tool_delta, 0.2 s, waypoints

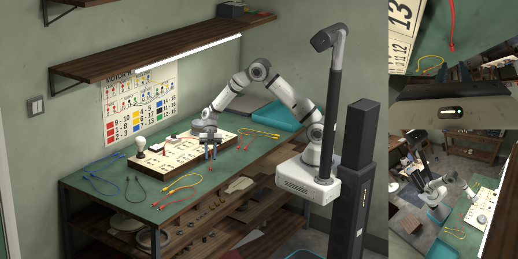R 91 1269 2552, 1 72 -69, 100 0 2, 29. Base. Camera 1337, 0 40 92, 100 -1 0

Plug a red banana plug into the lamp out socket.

R511500512500500500500
